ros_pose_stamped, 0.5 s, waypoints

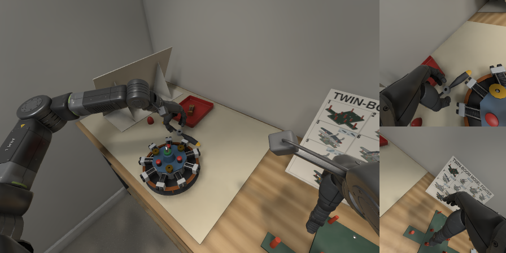R 528 -231 1074, 0 0 -100, 100 0 0, 96, tips 15 -12 123, 21 106 124, 4 106 125, -13 107 122, -28 104 102. L 599 247 931, -1 0 -100, -99 12 1, 37, tips 15 -21 124, 24 -73 125, 6 -73 125, -10 -40 66, -21 -39 59. Base. Camera 282 -162 1398, 51 53 -68, 67 -74 -8
right_pose: {position: {x: 0.5278, y: -0.2309, z: 1.0736}, orientation: {x: -0.707, y: -0.707, z: 0.001, w: 0.001}}
right_gripper: {position: 0.0960}
right_thumb: {thumb_x: 0.0149, thumb_y: -0.0120, thumb_z: 0.1231}
right_index: {index_x: 0.0211, index_y: 0.1056, index_z: 0.1242}
right_middle: {middle_x: 0.0039, middle_y: 0.1063, middle_z: 0.1253}
right_ring: {ring_x: -0.0125, ring_y: 0.1067, ring_z: 0.1216}
right_little: {little_x: -0.0281, little_y: 0.1044, little_z: 0.1022}
left_pose: {position: {x: 0.5986, y: 0.2473, z: 0.9308}, orientation: {x: 0.665, y: -0.747, z: -0.001, w: 0.004}}
left_gripper: {position: 0.0373}
left_thumb: {thumb_x: 0.0146, thumb_y: -0.0208, thumb_z: 0.1239}
left_index: {index_x: 0.0237, index_y: -0.0731, index_z: 0.1254}
left_middle: {middle_x: 0.0059, middle_y: -0.0733, middle_z: 0.1254}
left_ring: {ring_x: -0.0098, ring_y: -0.0400, ring_z: 0.0658}
left_little: {little_x: -0.0213, little_y: -0.0387, little_z: 0.0594}
base: {forward: 0.0000, left: 0.0000, turn_left: 0.000}

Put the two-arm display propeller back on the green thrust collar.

right_pose: {position: {x: 0.5277, y: -0.2311, z: 1.0737}, orientation: {x: -0.707, y: -0.707, z: 0.000, w: 0.001}}
left_pose: {position: {x: 0.6297, y: 0.2690, z: 0.8776}, orientation: {x: 0.700, y: -0.715, z: 0.000, w: -0.003}}
left_thumb: {thumb_x: 0.0148, thumb_y: -0.0209, thumb_z: 0.1241}
left_index: {index_x: 0.0237, index_y: -0.0730, index_z: 0.1254}
left_ring: {ring_x: -0.0099, ring_y: -0.0400, ring_z: 0.0657}
left_little: {little_x: -0.0211, little_y: -0.0386, little_z: 0.0593}
